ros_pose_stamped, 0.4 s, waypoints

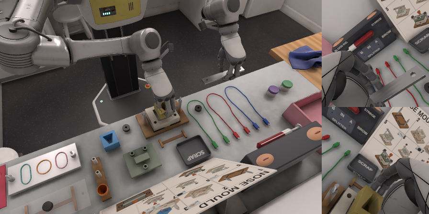R 601 6 113, 0 0 -100, 100 1 0, 51, tips 13 17 134, 25 84 135, 7 84 135, -11 44 63. L 589 264 158, 0 0 -100, -100 0 0, 19, tips 16 -32 133, 27 -67 135, 7 -68 135, -11 -47 60. Base. Camera 1002 -200 716, -53 26 -81, 42 91 1
right_pose: {position: {x: 0.6013, y: 0.0060, z: 0.1131}, orientation: {x: 0.702, y: 0.712, z: 0.001, w: 0.001}}
right_gripper: {position: 0.0509}
right_thumb: {thumb_x: 0.0131, thumb_y: 0.0168, thumb_z: 0.1338}
right_index: {index_x: 0.0253, index_y: 0.0837, index_z: 0.1352}
right_middle: {middle_x: 0.0066, middle_y: 0.0839, middle_z: 0.1353}
right_ring: {ring_x: -0.0106, ring_y: 0.0444, ring_z: 0.0629}
left_pose: {position: {x: 0.5894, y: 0.2641, z: 0.1579}, orientation: {x: 0.707, y: -0.707, z: -0.001, w: 0.002}}
left_gripper: {position: 0.0194}
left_thumb: {thumb_x: 0.0155, thumb_y: -0.0318, thumb_z: 0.1335}
left_index: {index_x: 0.0267, index_y: -0.0671, index_z: 0.1354}
left_middle: {middle_x: 0.0069, middle_y: -0.0675, middle_z: 0.1354}
left_ring: {ring_x: -0.0109, ring_y: -0.0468, ring_z: 0.0604}
base: {forward: 0.0000, left: 0.0000, turn_left: 0.000}

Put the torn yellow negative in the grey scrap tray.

right_pose: {position: {x: 0.6831, y: 0.0288, z: 0.1187}, orientation: {x: 0.702, y: 0.712, z: 0.000, w: 0.001}}
right_gripper: {position: 0.0364}
right_thumb: {thumb_x: 0.0131, thumb_y: 0.0309, thumb_z: 0.1317}
right_index: {index_x: 0.0246, index_y: 0.0760, index_z: 0.1343}
right_middle: {middle_x: 0.0065, middle_y: 0.0771, middle_z: 0.1340}
right_ring: {ring_x: -0.0106, ring_y: 0.0469, ring_z: 0.0602}
left_pose: {position: {x: 0.5896, y: 0.2642, z: 0.1593}, orientation: {x: 0.707, y: -0.707, z: -0.001, w: 0.001}}
left_gripper: {position: 0.0044}
left_thumb: {thumb_x: 0.0145, thumb_y: -0.0448, thumb_z: 0.1296}
left_index: {index_x: 0.0257, index_y: -0.0604, index_z: 0.1336}
left_middle: {middle_x: 0.0065, middle_y: -0.0608, middle_z: 0.1325}
left_ring: {ring_x: -0.0109, ring_y: -0.0462, ring_z: 0.0605}
base: {forward: -0.0001, left: -0.0001, turn_left: 0.000}
